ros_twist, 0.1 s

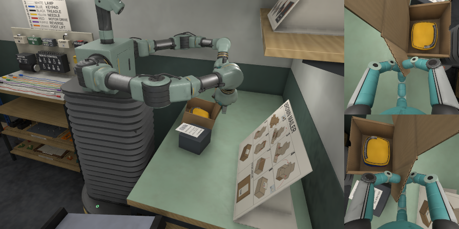R 605 -69 179, -2 57 -82, 88 -38 -29, 0, tips 0 -11 132, 5 4 132, -5 4 132. L 582 187 180, 3 -57 -82, -81 -50 31, 3, tips 0 10 132, -1 -5 131, -12 -7 127. Base. Camera 571 -1003 645, -19 85 -49, 98 22 1

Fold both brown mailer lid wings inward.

right_twist: {linear: {x: -0.044, y: 0.020, z: 0.004}, angular: {x: 0.01, y: 0.45, z: -0.71}}
right_gripper: {position: 0.015}
right_thumb: {thumb_x: 0.000, thumb_y: 0.000, thumb_z: 0.000}
right_index: {index_x: 0.000, index_y: 0.000, index_z: 0.000}
right_middle: {middle_x: 0.000, middle_y: 0.000, middle_z: 0.000}
left_twist: {linear: {x: -0.058, y: -0.037, z: -0.007}, angular: {x: -0.10, y: 0.45, z: 0.66}}
left_gripper: {position: 0.006}
left_thumb: {thumb_x: 0.000, thumb_y: 0.000, thumb_z: 0.000}
left_index: {index_x: 0.016, index_y: 0.012, index_z: 0.008}
left_middle: {middle_x: 0.000, middle_y: 0.000, middle_z: 0.000}
cmd_vel: {linear: {x: 0.000, y: 0.000}, angular: {z: 0.00}}
